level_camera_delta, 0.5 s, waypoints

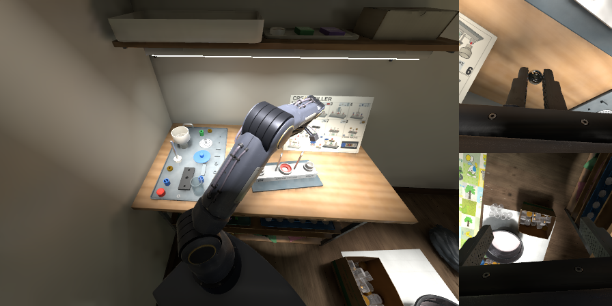R 493 405 -55, 0 100 0, -32 0 95, 110. L 258 509 551, -15 95 25, -85 0 -52, 18. Base. Head 43 47. Camera 647, 0 73 68, 100 0 0

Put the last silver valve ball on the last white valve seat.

R500500500 L593516425500492501498
